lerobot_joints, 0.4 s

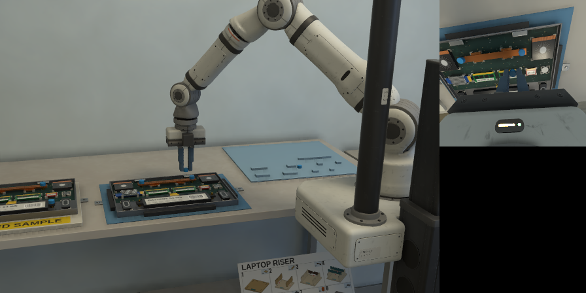R joints -45 45 92 0 43 48, 476 418 898, 1 0 -100, -5 -100 0, 15. Torso joints 537. Base. Camera -994 756 1430, 91 -28 -30, -28 -96 1
{"j1.pos": -45.2, "j2.pos": 44.7, "j3.pos": 92.1, "j4.pos": -0.3, "j5.pos": 43.0, "j6.pos": 48.2, "grip.pos": 14, "t1.pos": 536.8, "forward.pos": 0.0, "left.pos": 0.0, "turn_left.pos": 0.0}

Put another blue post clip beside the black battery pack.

{"j1.pos": -54.6, "j2.pos": 47.9, "j3.pos": 85.4, "j4.pos": -0.4, "j5.pos": 46.5, "j6.pos": 48.1, "grip.pos": 9, "t1.pos": 536.8, "forward.pos": 0.1, "left.pos": 0.0, "turn_left.pos": 0.0}
